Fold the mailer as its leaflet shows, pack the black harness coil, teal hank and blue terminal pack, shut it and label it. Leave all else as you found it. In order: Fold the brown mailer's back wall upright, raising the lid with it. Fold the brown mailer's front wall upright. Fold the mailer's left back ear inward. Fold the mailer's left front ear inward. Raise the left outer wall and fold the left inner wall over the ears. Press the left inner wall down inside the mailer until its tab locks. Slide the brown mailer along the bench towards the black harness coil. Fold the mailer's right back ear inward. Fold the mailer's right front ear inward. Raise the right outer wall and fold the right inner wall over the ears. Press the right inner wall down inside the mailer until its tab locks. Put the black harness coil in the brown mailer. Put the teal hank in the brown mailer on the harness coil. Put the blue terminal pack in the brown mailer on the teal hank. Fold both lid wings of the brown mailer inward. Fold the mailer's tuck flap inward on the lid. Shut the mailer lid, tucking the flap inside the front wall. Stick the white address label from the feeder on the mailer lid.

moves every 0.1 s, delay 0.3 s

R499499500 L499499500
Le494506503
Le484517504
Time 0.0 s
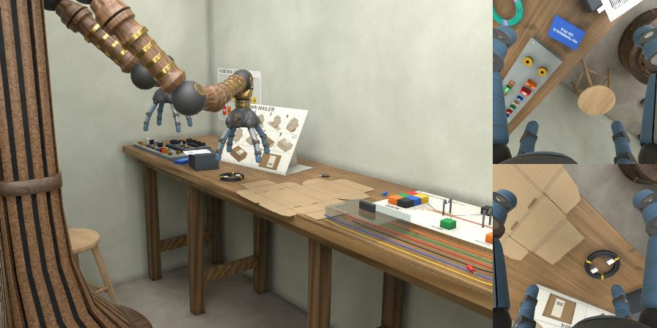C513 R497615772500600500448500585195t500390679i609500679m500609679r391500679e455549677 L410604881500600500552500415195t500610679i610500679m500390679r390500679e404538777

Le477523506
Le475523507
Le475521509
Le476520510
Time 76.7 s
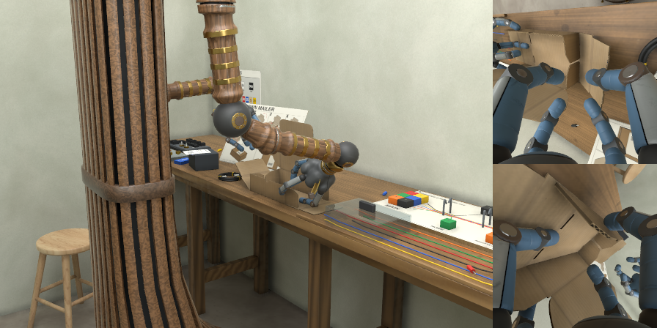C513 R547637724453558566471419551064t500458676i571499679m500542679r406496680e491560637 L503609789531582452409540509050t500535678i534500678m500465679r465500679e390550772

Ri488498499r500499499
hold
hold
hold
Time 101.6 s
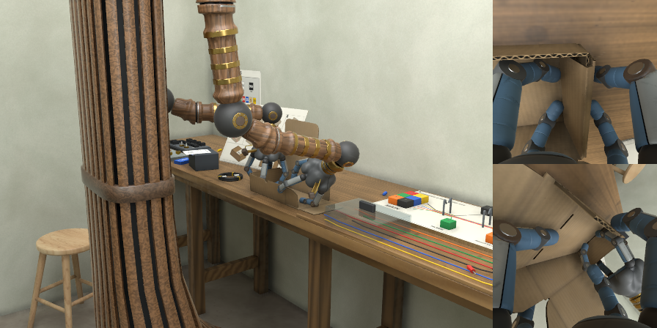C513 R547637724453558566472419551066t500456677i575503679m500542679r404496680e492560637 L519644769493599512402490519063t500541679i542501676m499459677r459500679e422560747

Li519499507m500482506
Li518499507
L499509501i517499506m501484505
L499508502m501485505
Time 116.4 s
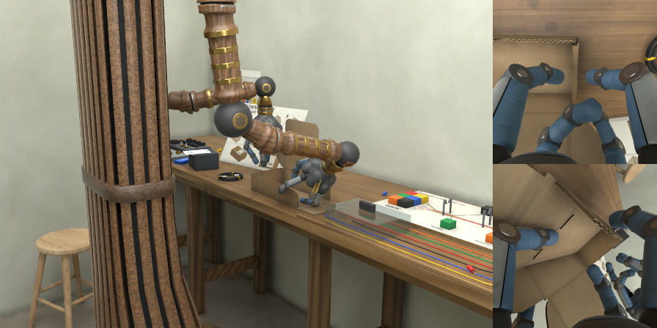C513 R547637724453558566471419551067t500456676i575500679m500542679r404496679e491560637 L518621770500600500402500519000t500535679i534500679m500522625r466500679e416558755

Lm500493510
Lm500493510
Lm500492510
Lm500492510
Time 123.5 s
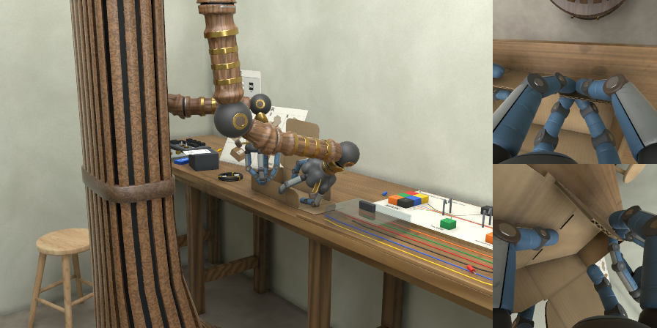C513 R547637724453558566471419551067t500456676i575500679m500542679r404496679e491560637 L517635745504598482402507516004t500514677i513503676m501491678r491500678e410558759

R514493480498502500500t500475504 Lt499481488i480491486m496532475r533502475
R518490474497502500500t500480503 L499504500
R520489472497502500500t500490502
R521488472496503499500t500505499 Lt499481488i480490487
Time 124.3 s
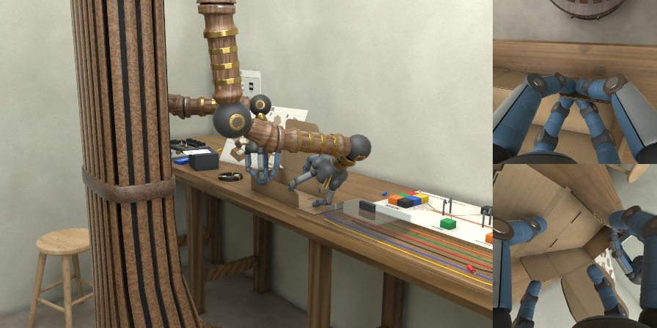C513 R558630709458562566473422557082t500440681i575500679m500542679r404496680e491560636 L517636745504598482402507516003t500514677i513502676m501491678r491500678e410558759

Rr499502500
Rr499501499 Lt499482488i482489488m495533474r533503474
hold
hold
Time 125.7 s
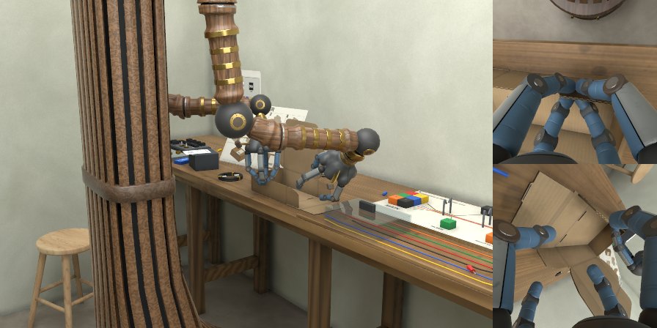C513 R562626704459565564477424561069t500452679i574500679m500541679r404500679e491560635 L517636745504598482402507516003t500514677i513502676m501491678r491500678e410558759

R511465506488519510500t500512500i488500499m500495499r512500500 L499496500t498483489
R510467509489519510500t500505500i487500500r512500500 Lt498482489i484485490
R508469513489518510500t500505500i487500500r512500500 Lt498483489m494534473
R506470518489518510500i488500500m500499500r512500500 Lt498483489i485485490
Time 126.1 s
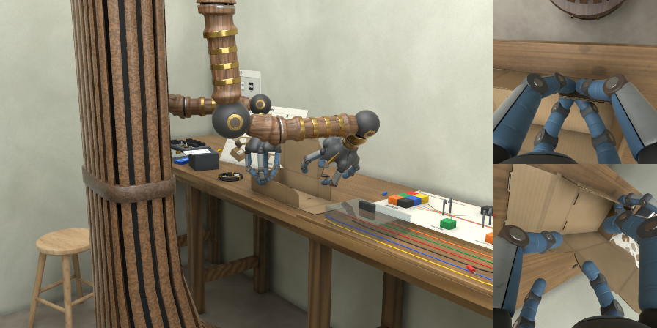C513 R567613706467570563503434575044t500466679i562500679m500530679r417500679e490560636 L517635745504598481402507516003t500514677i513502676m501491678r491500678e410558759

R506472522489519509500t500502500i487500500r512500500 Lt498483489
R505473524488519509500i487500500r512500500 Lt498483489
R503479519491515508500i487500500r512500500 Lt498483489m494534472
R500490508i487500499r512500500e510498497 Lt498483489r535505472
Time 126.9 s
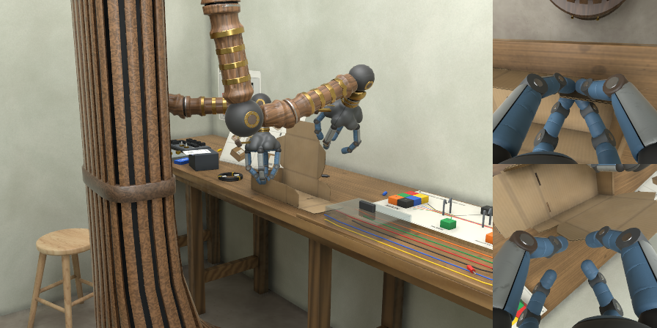C513 R573593719476581554552464577035t500473679i531500679m500528679r447500679e499559635 L517635745504598481402507516003t500514677i513502676m501491678r491500678e410557759

Rr512500500 Lt498483489
R500500499r513500500 Lt498483489
Rt500502499i497500499m500497499r502500499 Lt498483489
Rt500500499i500501500m500499500r506500500 Lt498483489
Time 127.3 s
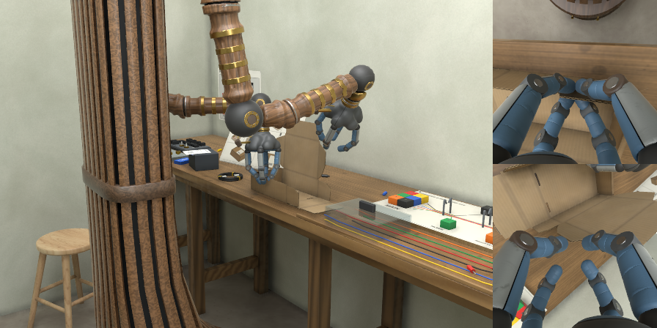C513 R573593718476580555552463577035t500473679i527500679m500528679r463500679e499559635 L517634745504598481402507516003t500514677i513501676m501491678r491500678e410558759

Rt500499500r504500500 Lt498483489i486486491m494535472
Rt500499501i501500500 Lt498483489
Lt498483489 B500501500
Rm500501500 Lt498483489 B500509500
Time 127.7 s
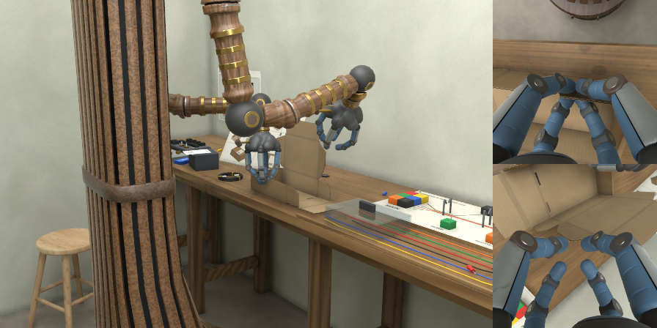C513 R573593718476580555552463577033t500473678i526500679m500526678r469500679e499559635 L517634745504598481402507516003t500514677i513501676m501491678r491500678e410558759

Lt498483489 B499524500
Lt498483489 B498537500
Lt498483489 B498542500
Lt498483489r536505471 B498538500
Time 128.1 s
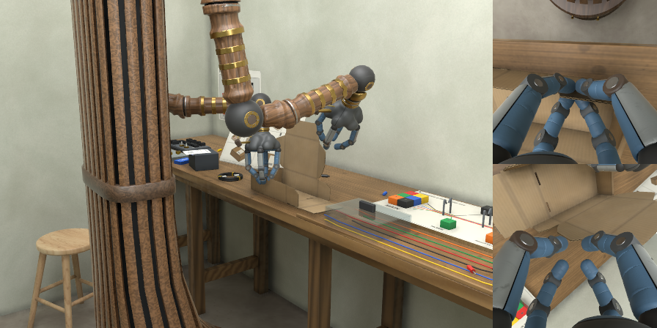C513 R572593721476580555552463577035t500473679i527500679m500527679r472500679e496559639 L515634747504598482402507516003t500514677i513502676m501491678r491500678e407558763

Lt498483489 B498525500
Lt498483489
Lt498483489
Lt498483489
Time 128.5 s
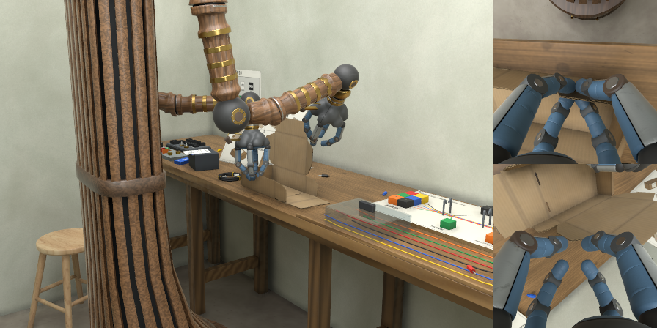C513 R561592736476581554552463577035t500473679i527500679m500527679r472500679e487559652 L505635763504598481402508516003t500514677i513502676m501491678r491500678e398557776

Lt498483489
Lt497483489i487486492
Lt497483489
Lt497483489m493535471
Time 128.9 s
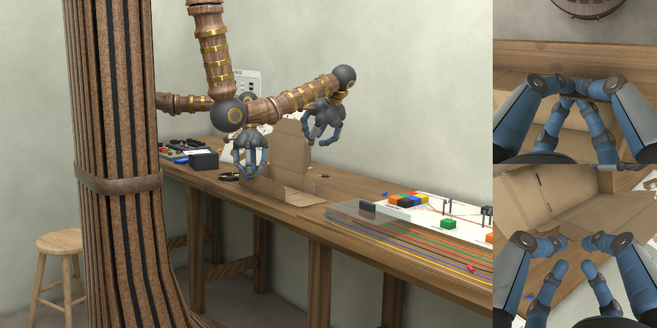C513 R563593733476580555552463577035t500473679i527500679m500527679r472500679e488559651 L506634760504598482402507516003t500514677i513501676m501491678r491500678e399558775

Lt497483490
Lt497483490
Lt497483490
R500500499 L500500499t496483489i484486490m501532476r537505470
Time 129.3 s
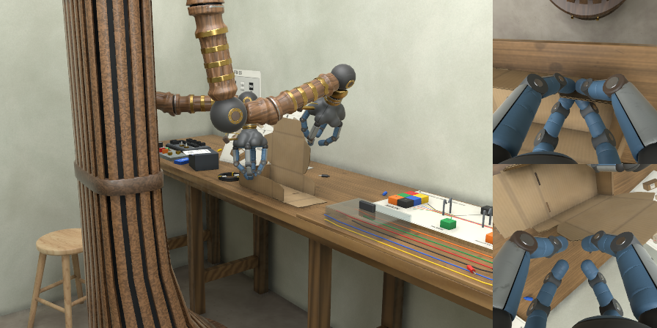C513 R561593736476580555552463577035t500473679i527500679m500527679r472500679e487559652 L505634762504598481402507516003t500514677i513502676m500491678r491500678e398557776

R498501503 L499503500t496482489
R496503507 L498506500t496482489
R495510510500499500500 L499505500t496483488m500532475
R494516511 L499505500t496483488
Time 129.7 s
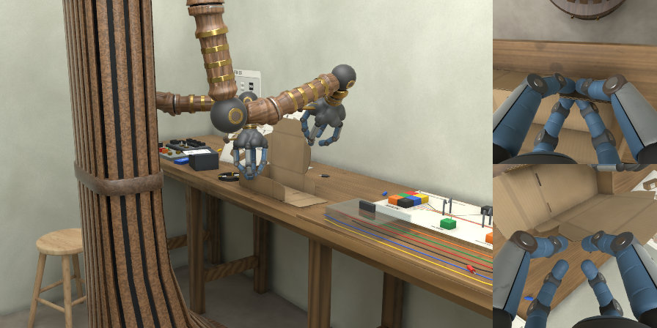C513 R562593735476580555552463577035t500473679i527500679m500527679r472500679e487559652 L505635761504598482402507516004t500514678i513501676m501491678r491500678e398558775

R493519512 Lt496483489
R493520514 Lt496483489i485486490m499533475
R492520514 Lt496483489
R493517512 Lt496483490r536506470
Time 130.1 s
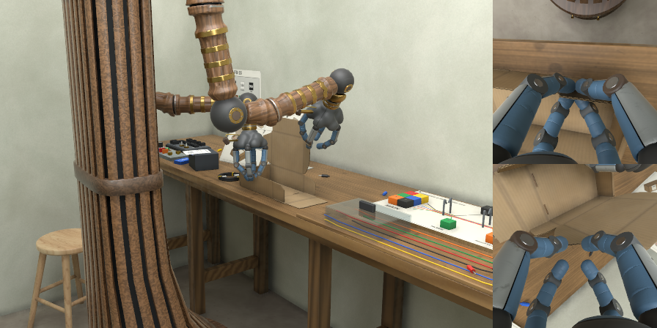C513 R560598740475580554551463578035t500473679i527500679m500527679r472500679e487559652 L505636761504598481402508516003t500514677i514502676m501491678r491500678e398558775

R496509506 Lt496483490
Lt496483489i485486491m499533474
R499499499 Lt496483489
Lt496483489m498533474
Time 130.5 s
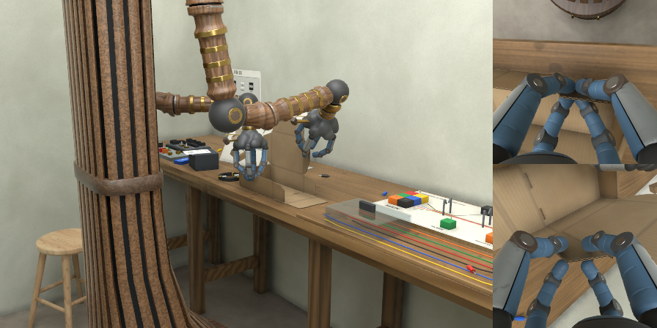C513 R557607745475580554551463578035t500473679i527500679m500527679r472500679e486559653 L505636761504598481402508516003t500514677i514502676m501491678r491500678e398558775

Lt496483489
Lt496483489
R499499501 Lt496483489
Lt496483489i486486491m498534473
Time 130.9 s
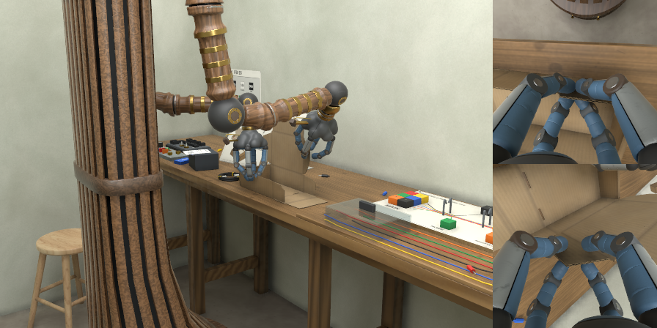C513 R557607745475580555551463577035t500473679i527500679m500527679r472500679e486559653 L505636761504598481402507516003t500514677i514502676m501491678r491500678e398558775

Lt496483489
Lt496483489
Lt496483489r536507470
Rt500502500i499500500m500499500r501500500 Lt496483490i486486492m497534473
Rt500506500i495500500m500495500r505500500 Lt496483490
Lt496483490
Ri495500500m500495500r506500500 Lt496483489m497534472
Rt500503498i496500498m500496498r505500498 Lt496483489
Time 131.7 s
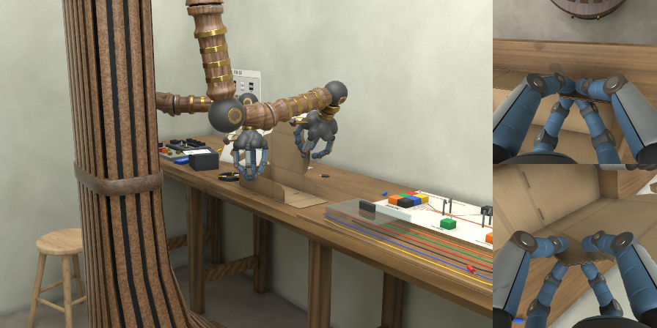C513 R557607746475580555551463577034t500474679i526500679m500527679r473500679e486559653 L505636761504598481402507516003t500514677i514502676m501491678r491500678e398558775

R501499500502494498500t500501500i499500500m500498500r502500500 Lt496483489m497535472
R503499500505486495500 Lt496483489
R504500500507481494500i500500501 Lt496483489i487487492
R504500500508480493500 Lt496483489
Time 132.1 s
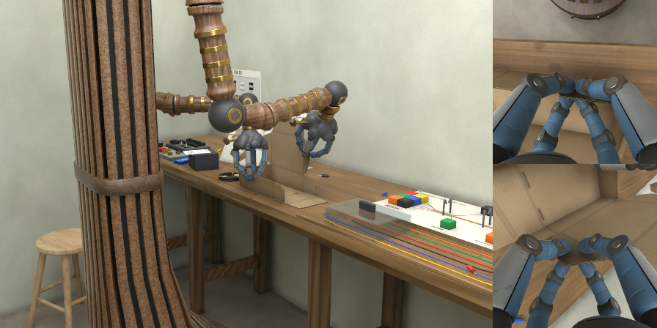C513 R557607746474580555548461579022t500480678i521500678m500521678r480500678e487559653 L505636761504598481402507516003t500514677i514502676m501491678r491500678e398558775

R504500500508480492500 Lt496483489
R504500501509481491500 Lt496483489
R504500502510482490500 Lt496483489m496535471
R504500503511483490500 Lt496483489r536508469
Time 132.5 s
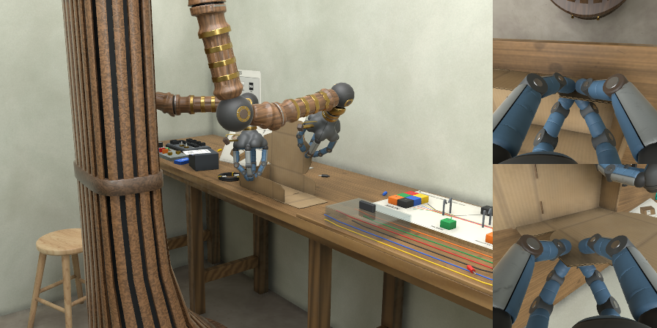C513 R559607746467577555522450584022t500479679i521500679m500521679r479500679e495558652 L505636761504598481402507516003t500514677i514502676m501491678r491500678e398558775

R503500503512483489500t500500499 Lt496483489
R503500503512483489500m502499500 Lt496483489
R503500503511484489500 Lt496483490i487487493
R503500504512484489500m503498499 Lt496483490
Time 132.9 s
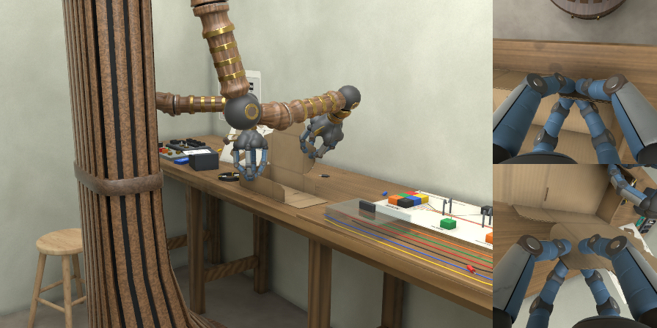C513 R561607747463574557491436577023t500479679i521500679m498522679r479500679e499557651 L505636761504598481402507516003t500514677i514502676m501491678r491500678e398558775

R502500504512484488500m504497499 Lt496483490m496536471
R501500504512485487500m505497498e508498496 Lt496483490
R501500505513485487500m506495498e508498496 Lt496483490i488487493
R501501505513485488500 Lt496483489m495536470
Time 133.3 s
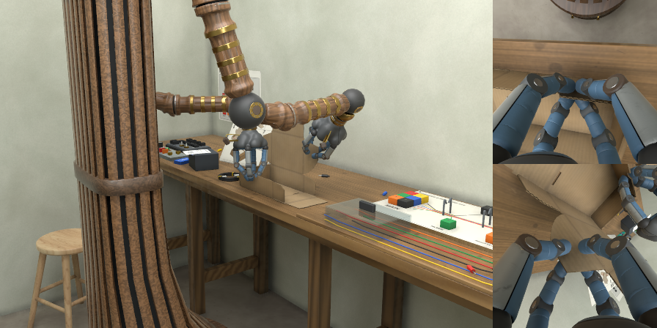C513 R562607749461570560461429558025t500479678i521500679m497523680r479500679e502556651 L505636761504598481402507516003t500514677i514502676m501491678r491501678e398558775

R501501505512485488500m507492497 Lt496483489
R501501504511486489500m508490496 Lt496483489
R501501503508490492500t500501501m509488495 Lt496483489
R500501501505495496500m510486494 Lt496483490
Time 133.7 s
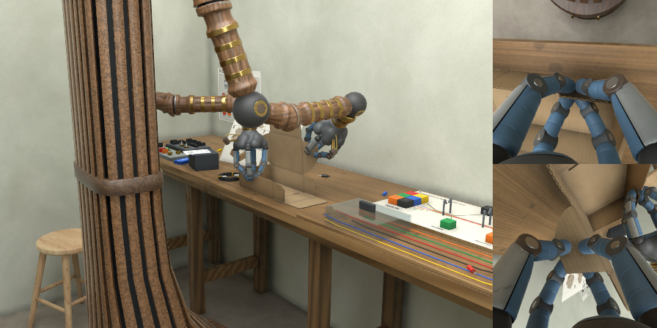C513 R563607752459566563434431530029t500479678i521500679m496527682r479500679e505555649 L505636761504598481402508516003t500514677i514502676m501491678r491501678e398558775

Rm511484493r501499499 Lt496483490
Rm512483492 Lt496483490r536509470
Rm512481491 Lt496483489
Rm513480490r503499498 Lt496483489
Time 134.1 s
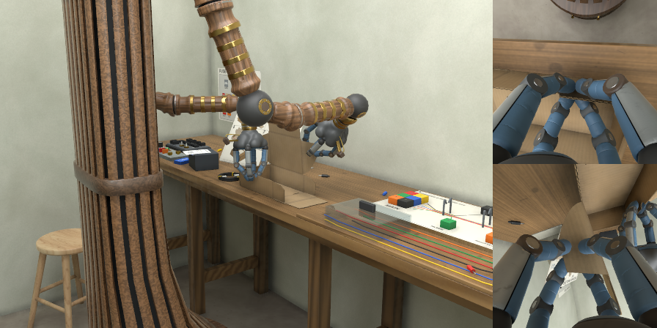C513 R563607753458565564427434519030t500479679i521500679m496529682r478501680e507554649 L505636761504598481402508516003t500514677i514502676m501491678r491501678e398558775

Rt500499500i501500500m514479489r503498498 Lt496483489m494536469
R500502496497505504500t500493500i506500500m514485489r497498498 Lt496483489
R500501494492513510500t500486499i512500500m515491489r489498498 Lt496483489m494537469
R499501492489517514500t500482499i516500500m514499490r481499498 Lt496483489
R499500492487518516500t500477499i517500500m510506493r482500501 Lt496483489
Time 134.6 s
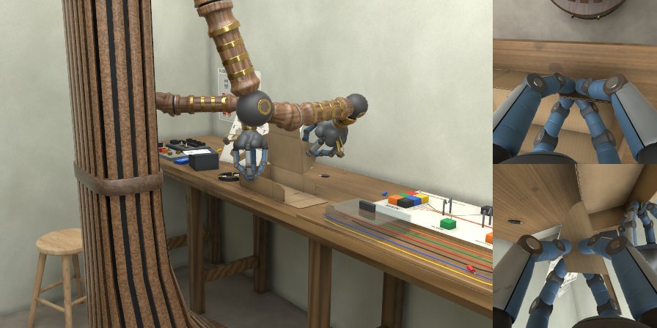C513 R563607753459566563430433524029t500479678i522500679m498527680r478500679e506555649 L506636762505598481402508516003t500514677i514502676m501491678r491501678e399558775

R499498493487518516500t500480499m507510496 Lt496483490
R498498494487518515500t500486500i506500500m504511500r495501502 Lt496483489
R497499495487518515500t500498501i499500499m493508505r501501500 Lt496483489
R497499496487518515500t500512499i488500495m488496503r512501496 Lt496483489r537509469
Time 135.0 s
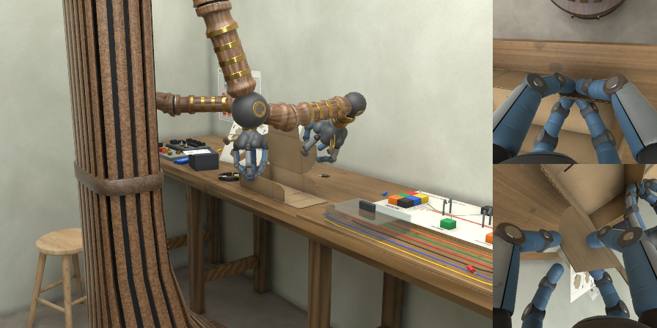C513 R563607750461569562457427553058t500453677i540500679m511531671r459499678e502556650 L506636762505598482402508516003t500514677i514502676m501491678r491501678e398558775

R496498496486519514500t500521495i476500490m489482497r524500490 Lt496483489
R495498495486519513500t500498501i504500501m495506504r497500501 Lt496483489
R495497494487518511500t500495503i512500505m498512505 Lt496483489
R496495494488516510500t500496504 Lt496483489r537510469
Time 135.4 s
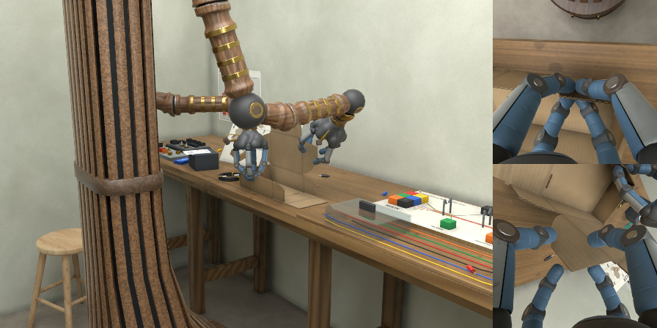C513 R562607748463573558497437577045t500463675i526500673m501527673r473500673e500556651 L506636762504598482402508516003t500514677i514502676m501491678r491501678e398558775

R501489491491511507500 Lt496483489
R506482487495506504500 Lt496483490
R509477484i501500500 Lt496483489
R510476483 Lt496483489
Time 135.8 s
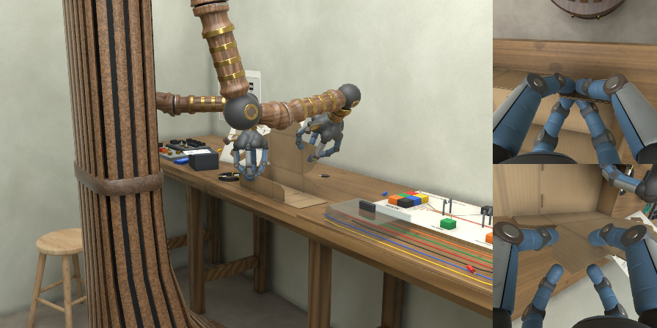C513 R561603744465577554522451584065t500457679i541500679m500542679r459500678e497557651 L506636762505598481402508516003t500514677i514502676m501491678r491501678e398558775

R507483488 Lt496483489
R503493495 Lt496483489
Lt496483489
R498500501500500500500 Lt496483489
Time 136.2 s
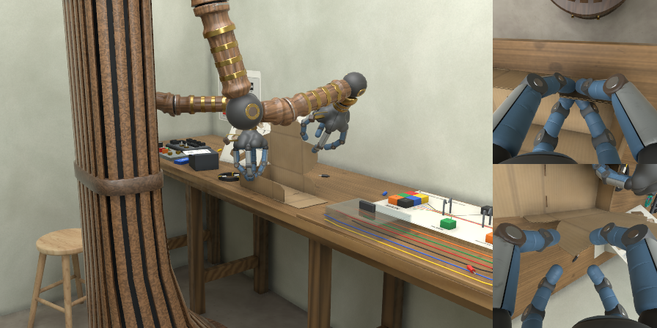C513 R565595738465577554523451584065t500458679i542500679m500542679r458500678e499557650 L506636762505598482402508516003t500514677i514502676m501491678r491501678e398558775

R498500500 Lt496483489
R502511491502499498500 Lt496483489
R507526478504496495500 Lt496483489
R506535473505495493500 Lt496483489
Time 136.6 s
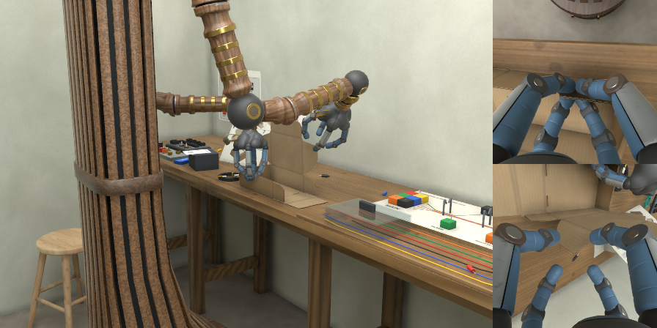C513 R565595738465577554523451584065t500458679i542500679m500542679r458500678e500557650 L506636762505598482402508516003t500514677i514502676m501491678r491501678e398558775

R503538474506495493500 Lt496483489
R495540479506495492500 Lt496483489
R486542485505495492500 Lt496483489
R480541492505493491500 Lt496483489
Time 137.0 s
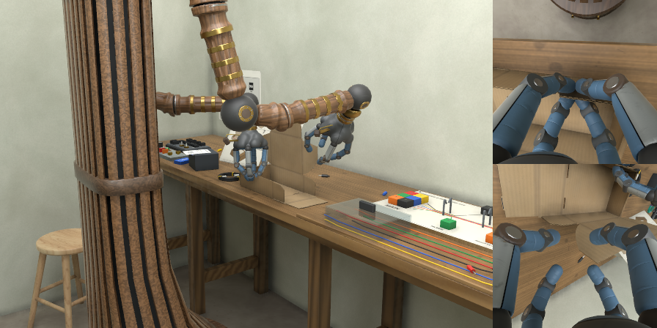C513 R568610728468575558513443581065t500458679i542500679m500542679r458500678e493558649 L506636762505598482402508516003t500514677i514502676m501491678r491501678e398558775

R480539497506492489500 Lt496483489
R488530505507489486500 Lt496483489
R499518511508485482500 Lt496483489
R503511516508484481500 Lt496483489
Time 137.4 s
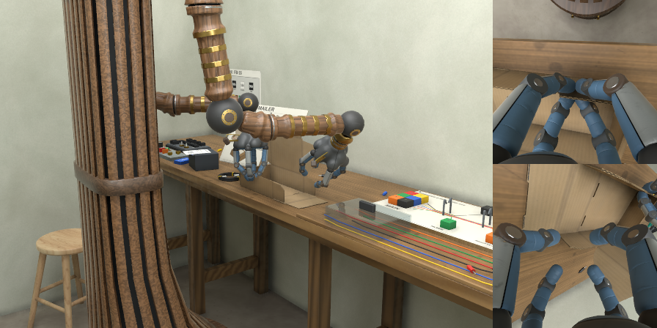C513 R561628724472573562496435576065t500458679i542500679m500542679r458500678e482560652 L506636762505598482402508516003t500514677i514502676m501491678r491501678e398558775

R500509520508485483500 Lt496483489
R493507520506490489500 Lt496483489
R485505517505496497500 Lt496483489
R480500509504503508500 Lt496483489
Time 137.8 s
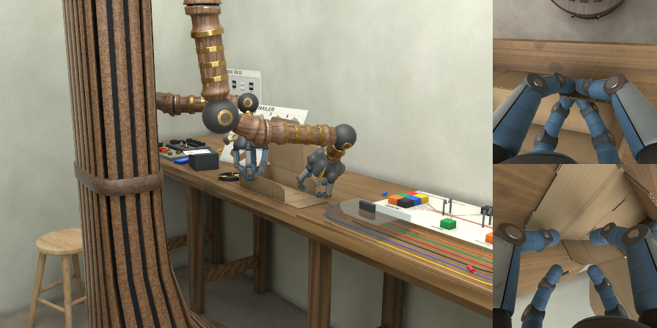C513 R561635732476572565459432560065t500458679i542500679m500542679r458500678e482560652 L506636762505598482402508516003t500514677i514502676m501491678r491501678e398558775

R479496498503509519500 Lt496483489
R479494496500513524500 Lt496483489
R478494500496516524500 Lt496483489
R477494504494516520500 Lt496483489
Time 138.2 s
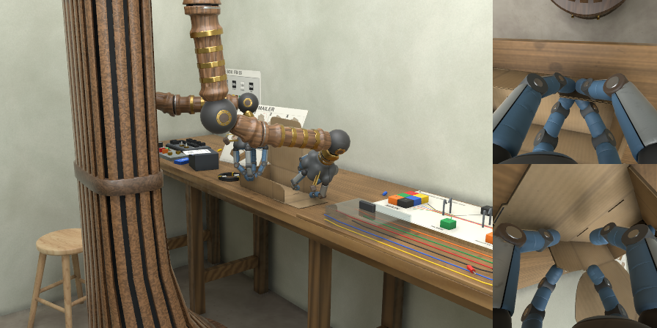C513 R554635735471565570471424558065t500458679i542500679m500542679r458500679e479560653 L506636762505598481402508516003t500514677i514502676m501491678r491501678e399558775

R475496509495513515500e474500512 Lt496483489
R473498514498510508500e470499515 Lt496483489
R472500519500507501500 Lt496483489
R475501524501505500500 Lt496483489
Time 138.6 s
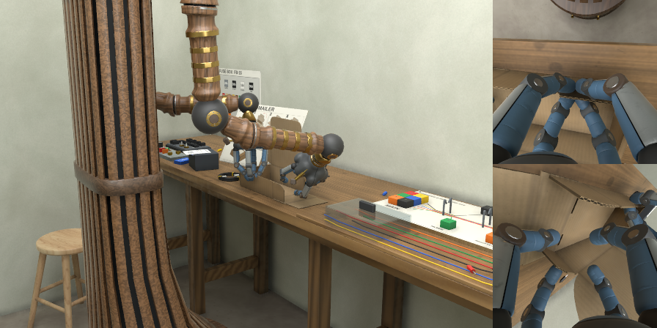C513 R543633737469560574511425566065t500458679i542500679m500542679r457499679e470560656 L506636762505598482402508516003t500514677i514502676m501491678r491501678e398558775

R482501528501505503500 Lt496483489
R490502527501504503500r502501500 Lt496483490r536510470
R498502521502503501500 Lt496483490
R504500500502501499500 Lt496483489
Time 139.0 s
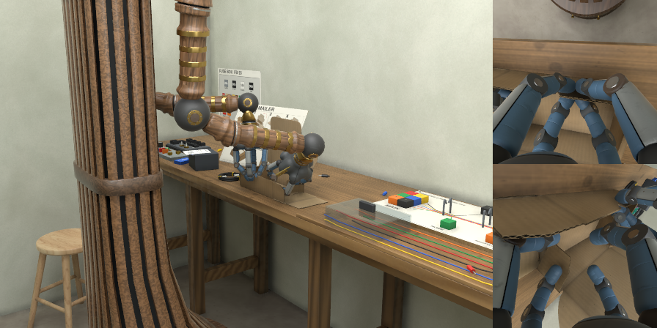C513 R534633747474559576518425564065t500458679i542500679m500542679r457499679e459559661 L506636762505598481402508516003t500514677i514502676m501491678r491501678e399558775

R508497474501498497500 Lt496483489
R511495459497497498500r499501501 Lt496483489
R512495457492499500500r498501501e499500501 Lt496483489
R513494462485505504500r499500500 Lt496483489
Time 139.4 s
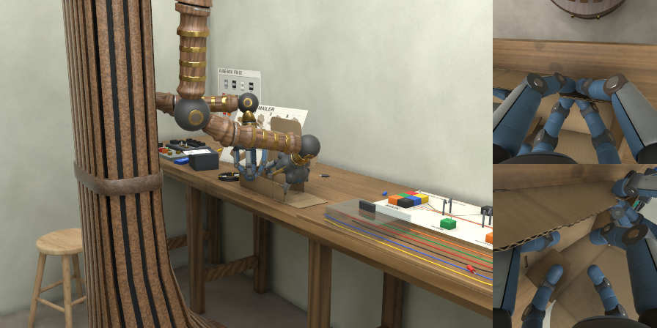C513 R535633748476558578518424562065t500458679i542500679m500542679r459500679e459559661 L506636762505598481402508516003t500514677i514502676m501491678r491501678e399558775

R513494469478510507500 Lt496483489
R513496471474512507500 Lt496483490
R514500469473513507500 Lt496483490
R512506464473513505500 Lt496483490
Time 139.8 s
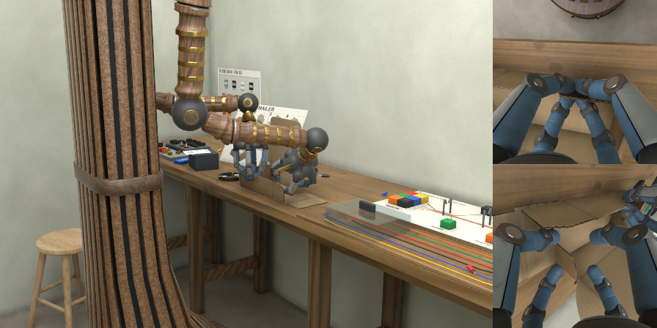C513 R541631730477572566527440575065t500458679i542500679m500542679r458501679e458559661 L506636762505598482402508516003t500514677i514502676m501491678r491501678e399558775

R509512460473513503500 Lt496483489
R496514464480512502500 Lt496483489
R479514472488511503500e474495512 Lt496483489
R474510490493508502500e473494513 Lt496483489
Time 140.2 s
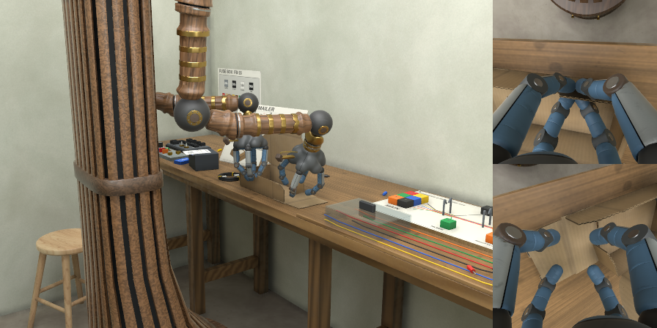C513 R546635714480591537548476584065t500458679i542500679m500542679r458500679e460559660 L506636762505598482402508516003t500514677i514502676m501491678r491501678e399558775

R480505510 Lt496483489
R496502521499498499500 Lt496483490
R513500523501493498500 Lt496483490
R518499525502489497500 Lt496483490
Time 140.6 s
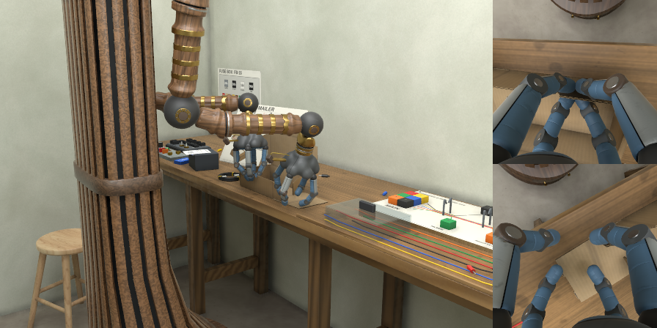C513 R537639711482594529557486581065t500458679i542500679m500542679r458500679e450557664 L506636762505598481402508516003t500514677i514502676m501491678r491501678e399558775

R516498528503486496500 Lt496483489
R508498531504486496500 Lt496483489
R501498533504488496500i501502500 Lt496483489
R493498532503491497500 Lt496483490
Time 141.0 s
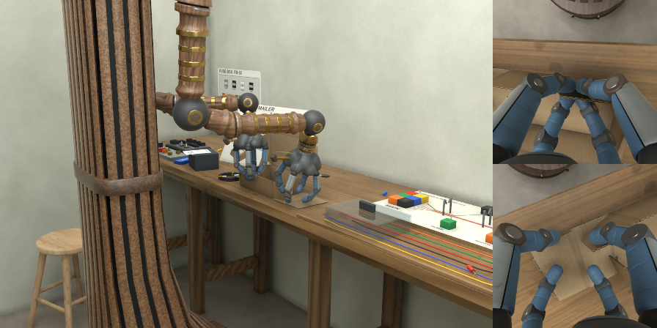C513 R544639721481594528544483588065t500458679i541498679m500542679r458500679e463560660 L506636762504598482402508516003t500514677i514502676m501491678r491501678e399558775

R486499529502494498500i502503501 Lt496483490
R480499525501497498500 Lt496483489
R474498522i503503501m501500500 Lt496483489
R478492515 Lt496483489
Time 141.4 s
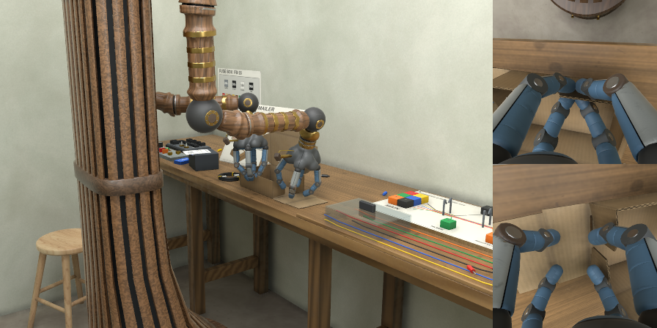C513 R541639736481594528529478593065t500458679i541500679m499542679r458500679e470560658 L506636762505598482402508516003t500514677i514502676m501491678r491501678e399558775

R488484507i503500500 Lt496483489
R499476501i502499500 Lt496483490
R506471497i501498500 Lt496483490
R506478496 Lt496483489
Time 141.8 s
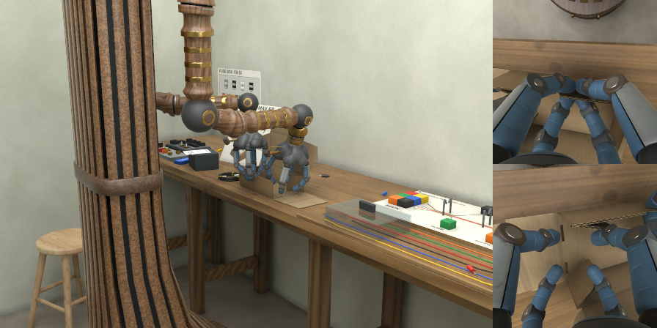C513 R534635742482594528528477593064t500458679i543502679m500542679r458500679e465560659 L506636762505598481402508516003t500514677i514502676m501491678r491501678e399558775

R502491498i499499500 Lt496483489
Lt496483489
Lt496483489
Lt496483489
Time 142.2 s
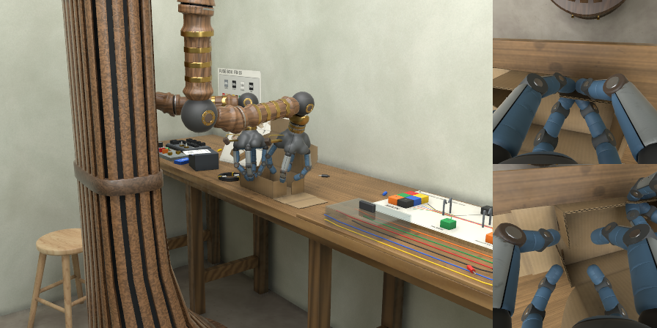C513 R536626741482594529528477593064t500458679i543501679m500542679r458500679e465560658 L506636762505598482402508516003t500514677i514502676m501491678r491501678e399558775

Lt496483489r536511470
Lt496483489
Lt496483489
Lt496483489
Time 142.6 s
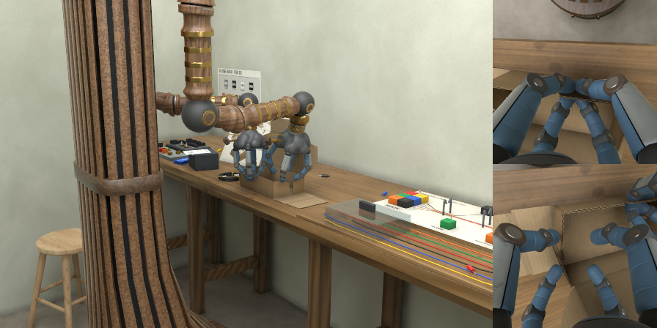C513 R536626741482594529528477593064t500458679i543500679m500542679r458500679e466560658 L506636762505598481402508516003t500514677i514502676m501491678r491501678e399558775

Lt496483489
Lt496483489
Lt496483489
Lt496483489
Lt496483489
Lt496483489
Lt496483489
Lt496483489
Lt496483489
Lt496483489
Re506501495 Lt496483489
Lt496483489
Re506501495 Lt496483490
Lt496483489
Lt496483489
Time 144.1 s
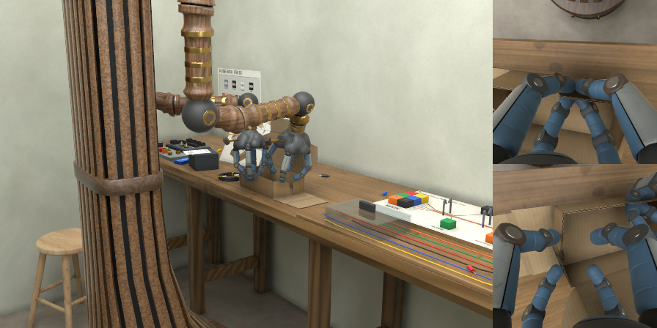C513 R536627741482594529528477593064t500458679i543500679m500542679r458500679e467560657 L506636762505598481402508516003t500514677i514502676m501491678r491501678e399558775

Re505500496 Lt496483489
Lt496483489
Lt496483489
R500500499e505500496 Lt496483489
